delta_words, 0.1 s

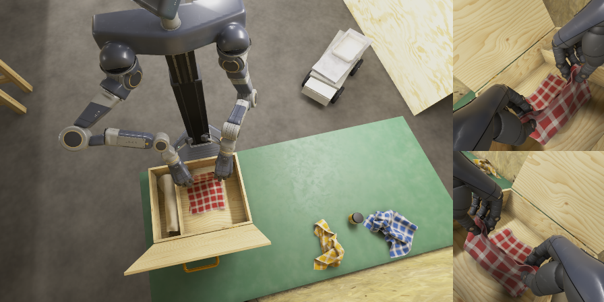R -170 1087 320, 17 98 2, 41 -5 -91, 0, tips 16 43 123, 20 58 126, 4 56 125, -13 50 121, -28 52 109. L -45 1088 343, -16 99 -4, 9 5 99, 0, tips 17 -44 122, 22 -58 126, 5 -57 125, -12 -52 122, -28 -53 109. Base. Camera 2060, 0 92 39, 100 0 0

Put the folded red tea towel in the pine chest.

R right 3 down 6 near 18 tipaway 3t502516493i500486495m500495498r500501500 L right 4 down 5 near 20 tipaway 3 ccw 1t501486494i499513495m500505498r500500500l500500500 B500500500
